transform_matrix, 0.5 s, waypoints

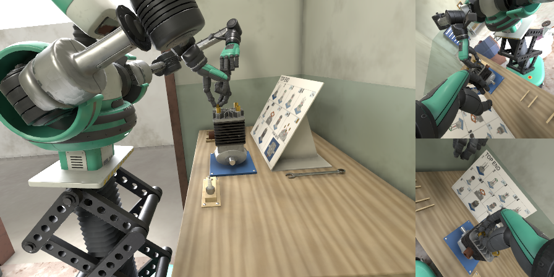R 386 128 214, -1 1 -100, 93 36 -1, 5, tips 14 38 123, 24 57 125, 6 59 124, -10 41 57, -22 41 51. L 442 344 282, 0 0 -100, 34 94 0, 20, tips 15 -30 124, 24 -65 126, 7 -64 125, -10 -40 66, -21 -39 59. Base. Camera 374 -680 347, -4 95 -30, 100 1 -9
right matrix: -0.359 0.933 -0.013 0.386 0.933 0.359 0.007 0.128 0.011 -0.010 -1.000 0.214; gripper: 0.005; thumb: 0.014 0.038 0.123; index: 0.024 0.057 0.125; middle: 0.006 0.059 0.124; ring: -0.010 0.041 0.057; little: -0.022 0.041 0.051
left matrix: -0.942 0.335 0.000 0.442 0.335 0.942 -0.004 0.344 -0.001 -0.004 -1.000 0.282; gripper: 0.020; thumb: 0.015 -0.030 0.124; index: 0.024 -0.065 0.126; middle: 0.007 -0.064 0.125; ring: -0.010 -0.040 0.066; little: -0.021 -0.039 0.059
base: 0.000 0.000 0.000

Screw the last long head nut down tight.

right matrix: -0.111 0.994 0.003 0.386 0.994 0.111 0.003 0.129 0.003 0.003 -1.000 0.216; gripper: 0.010; thumb: 0.015 0.035 0.123; index: 0.024 0.061 0.125; middle: 0.006 0.060 0.124; ring: -0.010 0.042 0.056; little: -0.021 0.041 0.052
left matrix: -0.942 0.336 0.000 0.442 0.336 0.942 -0.005 0.344 -0.001 -0.005 -1.000 0.282; thumb: 0.015 -0.030 0.125
